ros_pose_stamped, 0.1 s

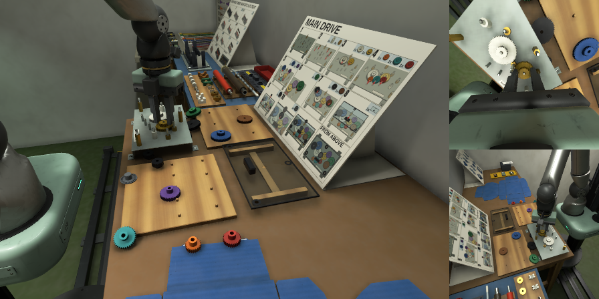R 361 180 59, -1 0 -100, 87 -50 -1, 26. Base. Camera 363 -484 362, 19 83 -53, 97 -24 -2
pose: {position: {x: 0.3613, y: 0.1802, z: 0.0591}, orientation: {x: -0.866, y: -0.499, z: 0.001, w: 0.003}}
gripper: {position: 0.0263}
base: {forward: 0.0000, left: 0.0000, turn_left: 0.000}

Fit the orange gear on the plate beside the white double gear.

pose: {position: {x: 0.3617, y: 0.1761, z: 0.0881}, orientation: {x: -0.869, y: -0.496, z: -0.001, w: -0.001}}
